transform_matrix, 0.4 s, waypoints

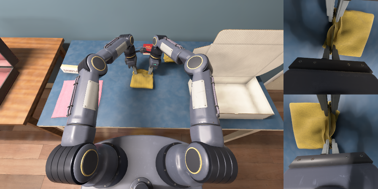R 621 -54 19, -22 23 -95, 97 1 -22, 7. L 626 39 19, -23 -22 -95, -97 4 23, 7. Base. Head 0 60. Camera 40 0 736, 49 0 -87, 0 -100 0
right matrix: 0.040 0.975 -0.220 0.621 0.974 0.011 0.226 -0.054 0.222 -0.223 -0.949 0.019; gripper: 0.007
left matrix: 0.014 -0.973 -0.231 0.626 -0.975 0.038 -0.219 0.039 0.222 0.229 -0.948 0.019; gripper: 0.007
base: 0.000 0.000 0.000
head: -0.001 1.051

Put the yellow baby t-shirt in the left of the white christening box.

right matrix: 0.044 0.976 -0.212 0.619 0.974 0.006 0.228 -0.054 0.224 -0.216 -0.950 0.027; gripper: 0.005
left matrix: 0.010 -0.976 -0.219 0.624 -0.975 0.039 -0.218 0.039 0.221 0.216 -0.951 0.027; gripper: 0.005
